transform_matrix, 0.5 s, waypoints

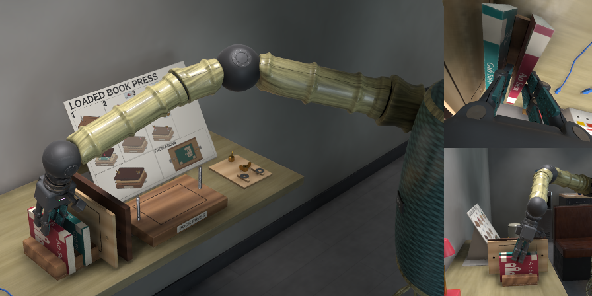R 1040 -73 120, 27 -26 -93, 70 72 0, 29. Camera 629 1368 1139, -1 -87 -49, -100 -1 3
matrix: -0.666 0.696 0.269 1.040 0.645 0.718 -0.262 -0.073 -0.376 -0.001 -0.927 0.120; gripper: 0.029

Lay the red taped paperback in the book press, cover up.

matrix: -0.668 0.695 0.266 1.040 0.643 0.719 -0.263 -0.072 -0.374 -0.005 -0.928 0.120; gripper: 0.000
